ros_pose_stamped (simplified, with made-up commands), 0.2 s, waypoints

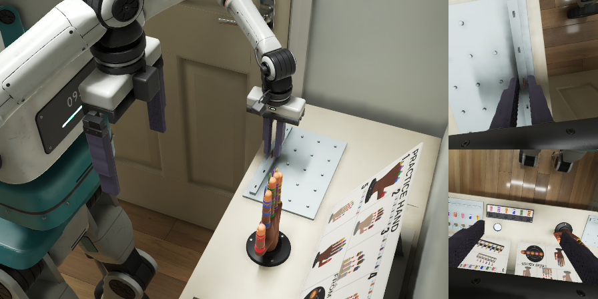R 360 -139 477, 0 0 -100, 0 100 0, 128. L 410 366 46, 0 -1 -100, -100 0 0, 16. Base. Camera 729 -650 1094, -29 65 -70, 92 40 -1
right_pose: {position: {x: 0.3598, y: -0.1388, z: 0.4769}, orientation: {x: 0.000, y: 1.000, z: 0.000, w: 0.000}}
right_gripper: {position: 0.1280}
left_pose: {position: {x: 0.4103, y: 0.3662, z: 0.0464}, orientation: {x: 0.706, y: -0.709, z: 0.003, w: 0.001}}
left_gripper: {position: 0.0161}
base: {forward: 0.0000, left: 0.0000, turn_left: 0.000}

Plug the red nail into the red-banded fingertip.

left_pose: {position: {x: 0.4106, y: 0.3664, z: 0.0460}, orientation: {x: 0.706, y: -0.709, z: 0.003, w: 0.001}}
left_gripper: {position: 0.0001}
